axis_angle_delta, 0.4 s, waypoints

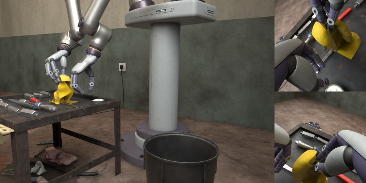R 558 -148 112, 1 33 -94, 98 17 7, 0, tips 17 44 138, 23 61 140, 5 60 140, -12 50 133. L 494 -47 71, -22 -1 -97, -95 24 22, 27, tips 16 -30 137, 24 -73 138, 6 -73 138, -14 -74 134. Camera 1004 777 211, -70 -70 -15, -70 71 0

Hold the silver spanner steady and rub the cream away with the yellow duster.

right position: 0.0 -0.5 -0.2; rotation: -0.37 -0.89 -0.28 0.1; gripper: 0.1; thumb: 0.2 2.0 -0.7; index: -0.1 -1.6 -0.6; middle: 0.0 -1.1 -0.6; ring: 0.0 0.0 -0.1
left position: -0.7 0.6 0.1; rotation: 0.43 0.58 -0.70 3.0; gripper: 2.7; thumb: 0.0 0.0 0.0; index: 0.0 0.0 0.0; middle: 0.0 0.0 0.0; ring: 0.0 0.0 0.0
